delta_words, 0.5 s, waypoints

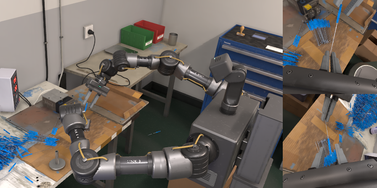R -176 873 1319, -43 80 -41, -83 -53 -17, 30. L -191 931 1198, 4 74 67, 100 0 -7, 6. Camera 1019, 5 51 86, 99 -11 0

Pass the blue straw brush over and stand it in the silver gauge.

R right 25 up 27 near 10 ccw 1 open 18 L left 1 up 1 near 1 tipaway 0 close 6
